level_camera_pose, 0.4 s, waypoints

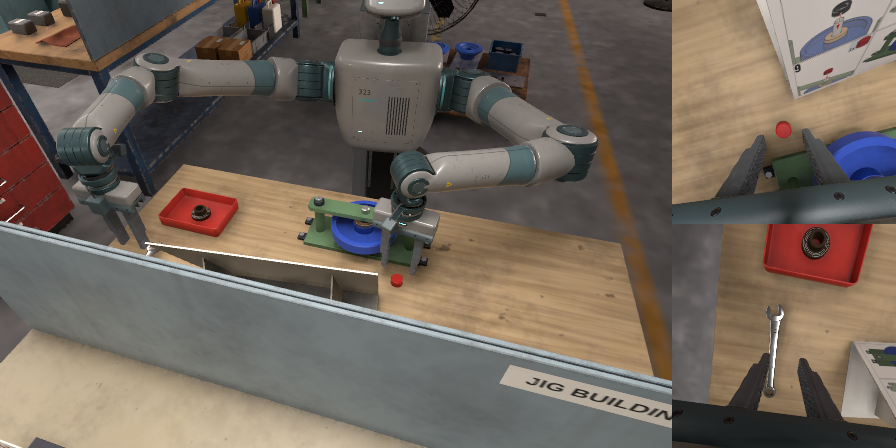R -476 702 666, 1 100 1, 96 -1 -26, 43. L 137 743 624, 0 100 0, -92 0 40, 56. Base. Camera 813, -1 70 71, 100 1 0
R381675417501600501596499474043 L534686406500600500408500540056 B500500500

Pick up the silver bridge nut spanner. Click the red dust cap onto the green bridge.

R374684414500600500598500479043
